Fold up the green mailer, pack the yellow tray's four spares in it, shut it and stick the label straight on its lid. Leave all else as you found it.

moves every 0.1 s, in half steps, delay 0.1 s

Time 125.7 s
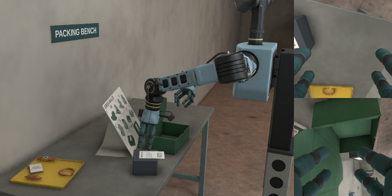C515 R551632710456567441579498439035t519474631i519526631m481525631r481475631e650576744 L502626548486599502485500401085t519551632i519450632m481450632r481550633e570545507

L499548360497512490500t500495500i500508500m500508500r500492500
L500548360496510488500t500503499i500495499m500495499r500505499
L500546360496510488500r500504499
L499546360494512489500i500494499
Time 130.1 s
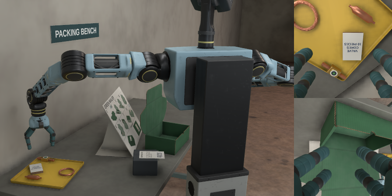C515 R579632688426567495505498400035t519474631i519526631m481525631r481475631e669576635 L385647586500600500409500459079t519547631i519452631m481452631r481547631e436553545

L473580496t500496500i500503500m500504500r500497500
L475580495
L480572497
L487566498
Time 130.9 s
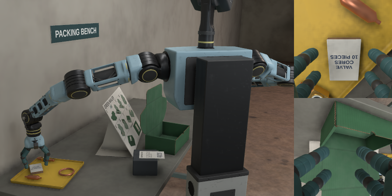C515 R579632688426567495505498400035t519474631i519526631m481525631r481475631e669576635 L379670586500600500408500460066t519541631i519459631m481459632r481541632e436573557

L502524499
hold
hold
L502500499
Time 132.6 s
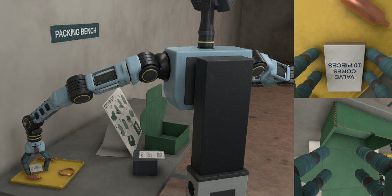C515 R579632688426567495505498400035t519474631i519526631m481525631r481475631e669576635 L379675586500600500408500460060t519538631i519461631m481461632r481538632e437577560

Lt500495500i500505500m500505500r500495500
Lt500495500i500505500r500495500
Lt500495500i500505500m500505500r500495500
Lt500500499i500500499m500506500r500499500
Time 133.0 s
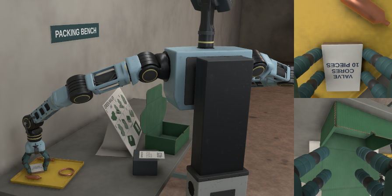C515 R579632688426567495505498400035t519474631i519526631m481525631r481475631e669576635 L379675586500600500408500461051t519532631i519466632m481466632r481534632e437577560

L501496497t500497499i500505499m500505499r500495499
L503482496t500494499i500511498m500510498r500490498
L503462496502498499500t500493499m500509498
L501432497
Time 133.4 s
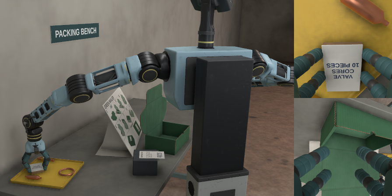C515 R579632688426567495505498400035t519474631i519526631m481525631r481475631e669576635 L379674586500600500408500461048t519531631i519467631m481468631r481532631e437577559

L501404497i500509499
L501384497
L503380496
L504410498
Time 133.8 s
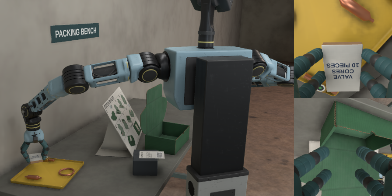C515 R579632688426567495505498400035t519474631i519526631m481525631r481475631e669576635 L378660586500600500408500460048t519531631i519467631m481468631r481532631e435566553

hold
hold
hold
hold
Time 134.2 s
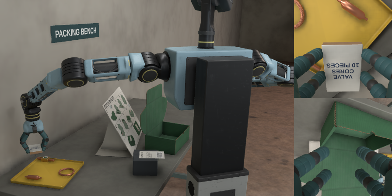C515 R579632688426567495505498400035t519474631i519526631m481525631r481475631e669576635 L379651586500600501408500460048t519531631i519467631m481468631r481532631e435559549

hold
L547498507500506500500
L593498514500512500500
L630498519500516500500
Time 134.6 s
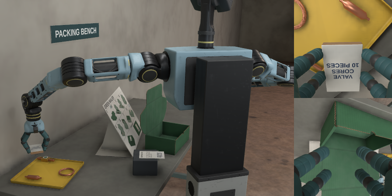C515 R579632688426567495505498400035t519474631i519526631m481525631r481475631e669576635 L381651586500600500408500461048t519531631i519467631m481468631r481532631e435558548

L647498522500518500500
L653498523499518498500e514450470
L654500525501520497500e512464476
L654500527501520497500
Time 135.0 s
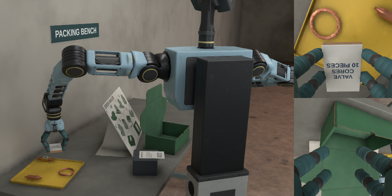C515 R579632688426567495505498400035t519474631i519526631m481525631r481475631e669576635 L403651590499600500405499470048t519531631i519467631m481468631r481532631e437548542

L654500527501520497500
L652498526501518497500
L653498528501518497500
L651498529502518499500
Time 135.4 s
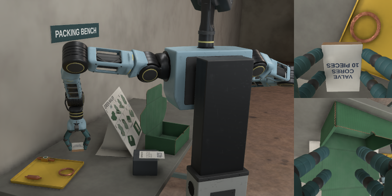C515 R579632688426567495505498400035t519474631i519526631m481525631r481475631e669576635 L427651595500600500402500480048t519531631i519467631m481468631r481532631e438544540

L651498529502520499500
L648496533502520499500
L648496533501520497500
L647494535501518497500
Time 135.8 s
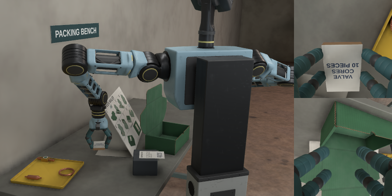C515 R579632688426567495505498400035t519474631i519526631m481525631r481475631e669576635 L451651600500600500400500491048t519531631i519467631m481468631r481532631e437546542

L646494536502518499500
L645492539502518499500
L644492542502520499500
L645490543500520500500
